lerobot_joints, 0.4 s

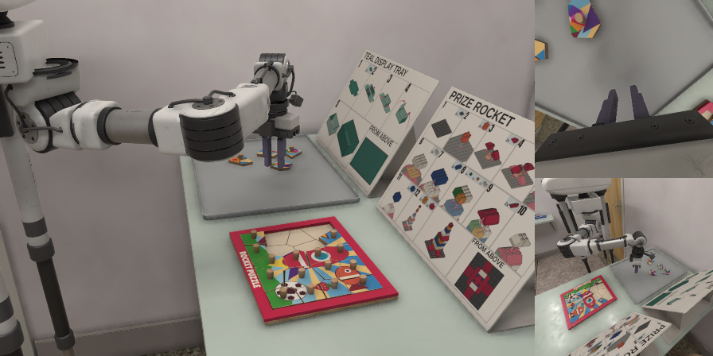R joints 42 93 -85 110 95 -94 17, 694 105 70, 0 0 -100, 78 -63 0, 24. Torso joints 544. Base. Camera 472 -994 526, 17 90 -41, 98 -19 -2
{"j1.pos": 42.1, "j2.pos": 93.5, "j3.pos": -85.1, "j4.pos": 110.2, "j5.pos": 95.1, "j6.pos": -93.7, "j7.pos": 17.4, "grip.pos": 21, "t1.pos": 543.7, "forward.pos": 0.0, "left.pos": 0.0, "turn_left.pos": 0.0}

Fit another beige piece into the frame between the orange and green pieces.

{"j1.pos": 25.5, "j2.pos": 93.4, "j3.pos": -87.8, "j4.pos": 96.1, "j5.pos": 93.9, "j6.pos": -91.5, "j7.pos": 37.5, "grip.pos": 21, "t1.pos": 543.7, "forward.pos": 0.0, "left.pos": -0.1, "turn_left.pos": 0.0}
